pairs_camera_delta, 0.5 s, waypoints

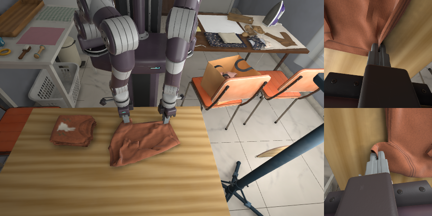R -186 61 869, -1 70 71, 24 70 -68, 3. L 18 68 889, -10 71 70, -39 -67 63, 3. Base. Camera 1528, 8 -62 -78

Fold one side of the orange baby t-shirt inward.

R: position x=+11 y=-5 z=-40 rotation rx=+4.5 ry=-2.2 rz=+2.2 grip=-2 | L: position x=+4 y=-3 z=-18 rotation rx=+7.2 ry=+1.6 rz=-0.6 grip=-2
